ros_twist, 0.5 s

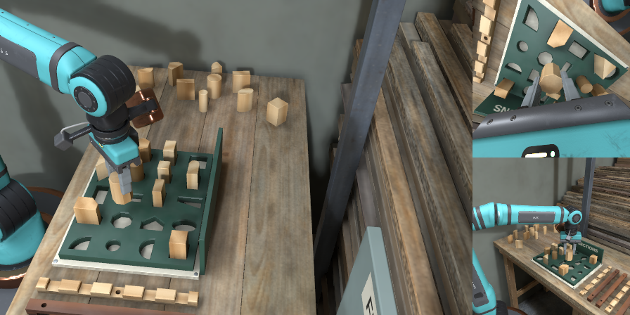R 469 -199 121, 0 1 -100, -66 75 1, 38. Camera 695 -863 791, 0 75 -67, 100 3 4

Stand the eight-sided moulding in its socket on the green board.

twist: {linear: {x: -0.004, y: -0.016, z: -0.056}, angular: {x: -0.01, y: -0.01, z: 0.02}}
gripper: {position: 0.028}
